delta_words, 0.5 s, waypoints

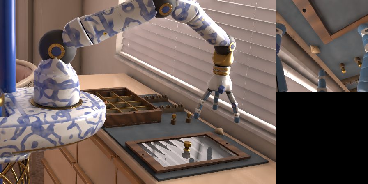R 317 504 1551, 0 100 1, -80 -1 60, 142, tips 0 -81 147, 70 40 147, -69 40 147. Base. Camera 614, 2 27 96, 100 -7 0

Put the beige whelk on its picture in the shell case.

R right 6 down 3 away 10 cw 17 close 36t500517500i481489500m520488500 B500500500
